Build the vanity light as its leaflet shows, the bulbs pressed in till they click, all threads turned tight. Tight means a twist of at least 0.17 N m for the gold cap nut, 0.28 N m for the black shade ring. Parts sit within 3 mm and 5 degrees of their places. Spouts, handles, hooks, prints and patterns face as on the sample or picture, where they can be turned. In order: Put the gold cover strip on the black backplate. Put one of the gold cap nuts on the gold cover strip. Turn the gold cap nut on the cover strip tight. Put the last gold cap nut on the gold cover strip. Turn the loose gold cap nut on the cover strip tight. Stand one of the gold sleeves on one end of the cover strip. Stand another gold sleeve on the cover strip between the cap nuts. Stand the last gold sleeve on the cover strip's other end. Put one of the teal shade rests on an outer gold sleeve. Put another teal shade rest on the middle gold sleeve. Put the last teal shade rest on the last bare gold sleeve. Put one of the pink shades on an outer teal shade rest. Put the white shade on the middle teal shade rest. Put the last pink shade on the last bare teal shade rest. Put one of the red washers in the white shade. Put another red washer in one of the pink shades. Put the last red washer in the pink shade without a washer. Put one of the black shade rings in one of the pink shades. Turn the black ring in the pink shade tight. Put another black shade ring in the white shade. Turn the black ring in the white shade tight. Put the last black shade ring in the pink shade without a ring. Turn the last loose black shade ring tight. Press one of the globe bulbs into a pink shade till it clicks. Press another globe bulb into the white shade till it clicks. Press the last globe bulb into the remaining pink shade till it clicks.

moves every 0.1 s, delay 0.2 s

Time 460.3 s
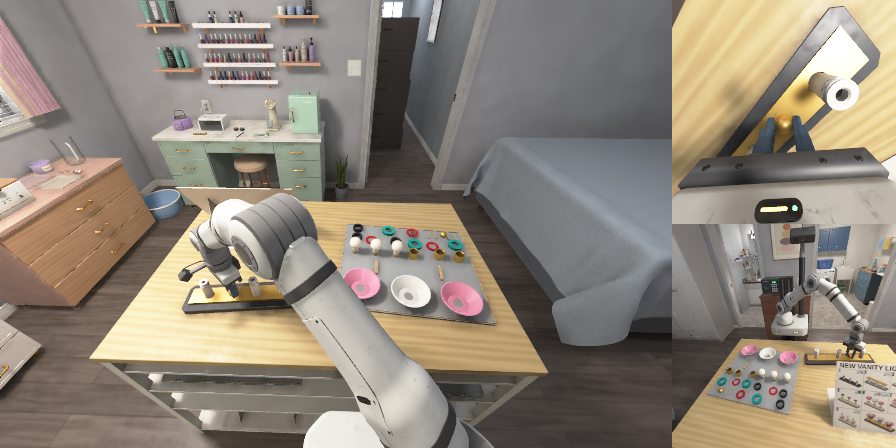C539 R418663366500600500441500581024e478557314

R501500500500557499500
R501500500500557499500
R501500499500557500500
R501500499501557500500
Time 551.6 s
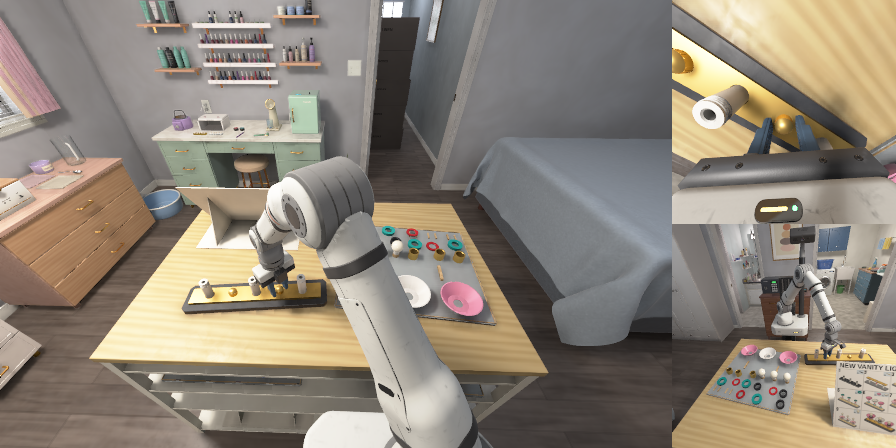C539 R454664369500600500566500575033e497544315

R500499500500477500500
hold
hold
R500500499500500500486
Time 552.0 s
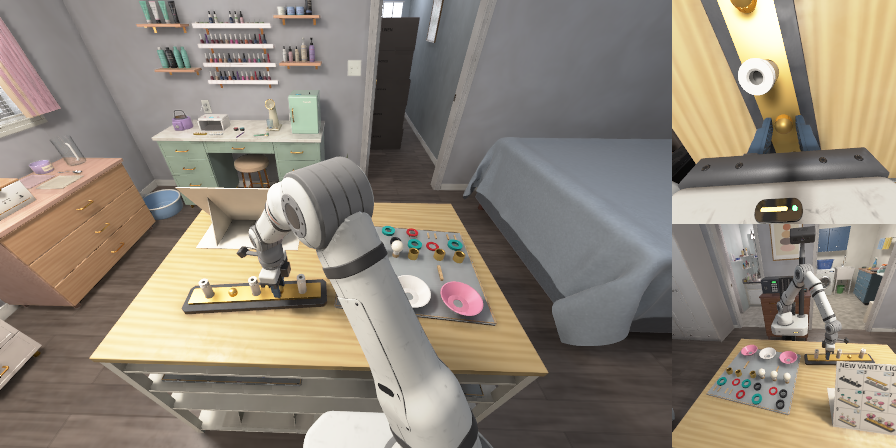C539 R454664369500600500510500599033e497544315

hold
hold
hold
hold
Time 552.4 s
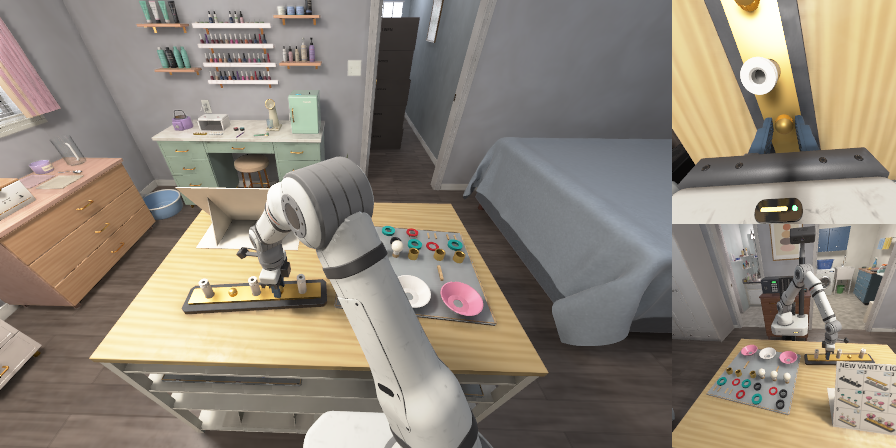C539 R454664369500600500509500600026e497544315

hold
R500499500500500500494
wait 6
R501499500500524500500
R501499500500548500500
R500499500500558500500
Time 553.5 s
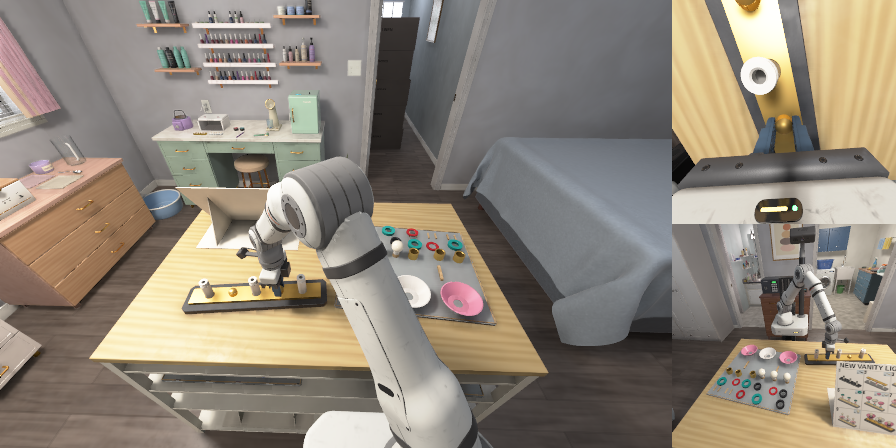C539 R454664369500600500512500599023e497544315

R500499500501558500500
R500499501501558500500
R500500500500558500500
R500500500500558500500
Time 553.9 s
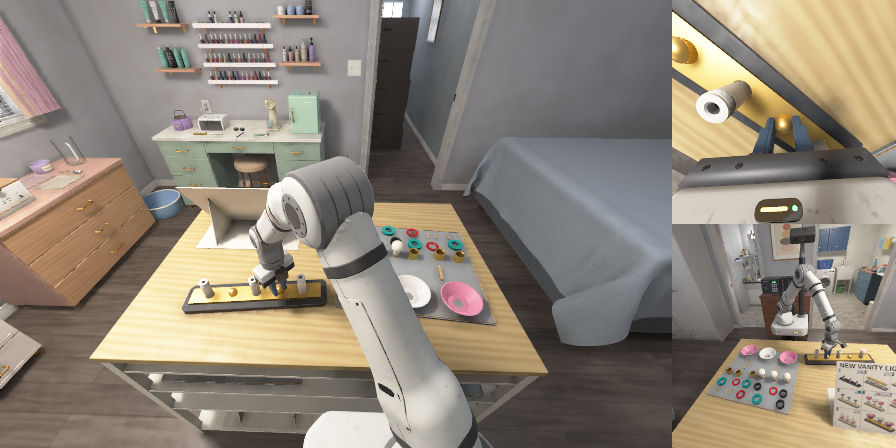C539 R454664369500600500574500567023e497544315

R501500500500554500500
R500500500500536500500
R500500500500518500490
R500500500500511499500
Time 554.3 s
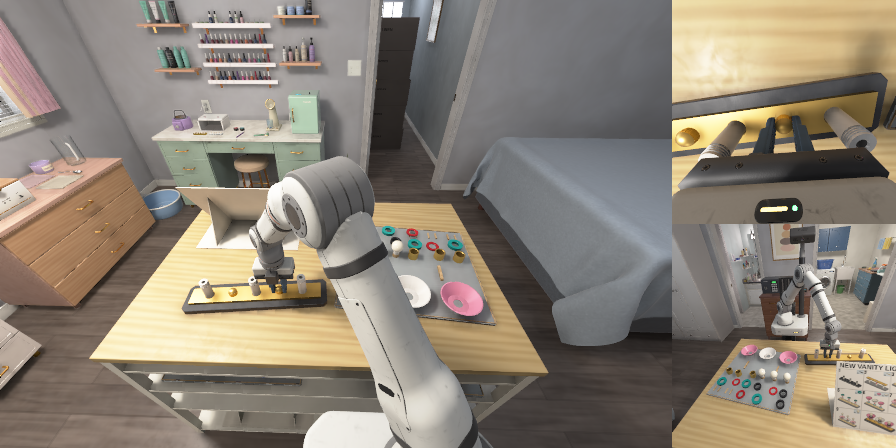C539 R454664369500600500599500485024e497544315

R500500500500511500500
R500500500500508500500
hold
hold
